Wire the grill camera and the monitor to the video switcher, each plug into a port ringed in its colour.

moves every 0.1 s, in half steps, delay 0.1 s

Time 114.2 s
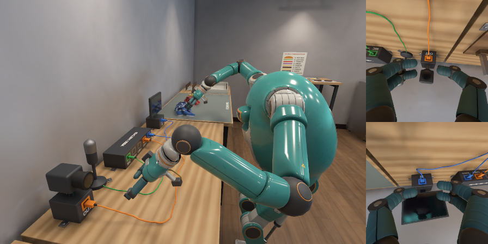C520 R503589572434575499490489401034t500474629i512525631m488525631e602526613 L462591367435573522474506404035t500526629i512475630m488474631e565585348

hold
hold
hold
hold
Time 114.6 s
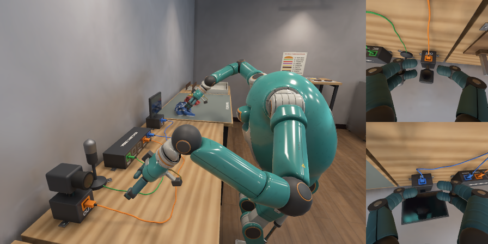C520 R503589572434575499490489401034t500474629i512525631m488525631e601526613 L462591367435573522474506404035t500526629i512475630m488474631e565585348

hold
hold
hold
hold
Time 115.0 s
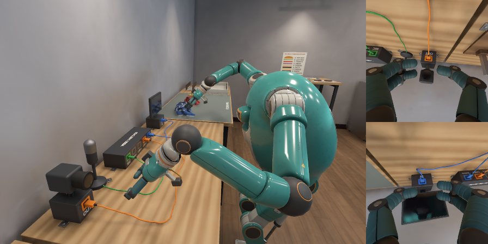C520 R503589572434575499490489401034t500474629i512525631m488525631e601526613 L462591367435573522474506404035t500526629i512475630m488474631e565585348

done
